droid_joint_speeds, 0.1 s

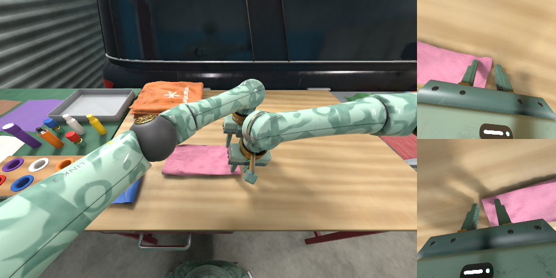R joints 107 35 -107 122 104 -84 113, 435 -106 824, 8 8 -99, 1 100 8, 35. L joints 91 -20 -79 39 114 -120 -82, 542 -101 824, -9 8 -99, 0 -100 -8, 38. Torso joints 221. Base. Head 0 49. Camera 198 -1 1251, 66 0 -75, 0 -100 0

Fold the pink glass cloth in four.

[-0.08, 0.02, -0.02, -0.04, -0.09, 0.04, -0.06, 0.66, -0.06, -0.03, -0.01, -0.09, -0.09, 0.09, -0.10, 0.66, 0.000, 0.000, 0.000, 0.00, 0.00, 0.00]
